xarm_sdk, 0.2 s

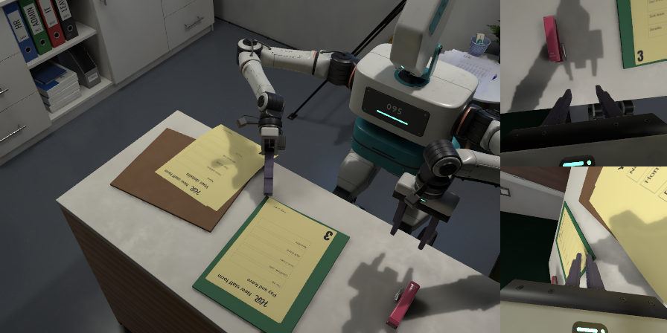R 559 -149 34, 70 51 -50, -40 -30 -87, 12. L 489 229 78, 7 0 -100, 5 -100 0, 60. Base. Camera 1230 355 1026, -52 -44 -73, -63 77 -1
right.set_servo_cartesian([558.9, -148.8, 34.2, -120.0, 0.0, -53.7])
right.set_gripper_position(77)
left.set_servo_cartesian([489.0, 228.9, 77.5, 179.7, -4.2, 3.0])
left.set_gripper_position(398)
base.move(0.0, 0.0, 0.0)

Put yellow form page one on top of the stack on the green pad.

right.set_servo_cartesian([536.0, -185.5, 54.2, -120.0, 0.0, -54.2])
left.set_servo_cartesian([488.7, 228.8, 77.8, 179.8, -4.2, 3.0])
